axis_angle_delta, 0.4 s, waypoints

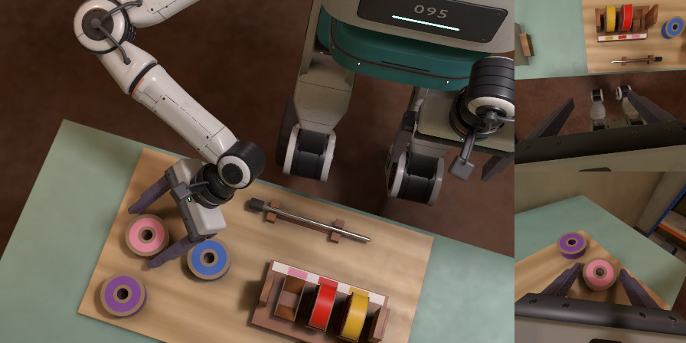R 490 -377 34, 40 -58 -71, -82 -57 0, 94. L 323 72 244, 0 0 -100, 0 -100 0, 128. Camera 745 -121 1272, -32 -7 -95, -23 97 0

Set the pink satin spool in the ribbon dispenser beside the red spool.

right position: 0.0 0.0 -0.5; rotation: 0.82 -0.20 0.54 0.2; gripper: 7.0
left position: 0.0 0.0 0.0
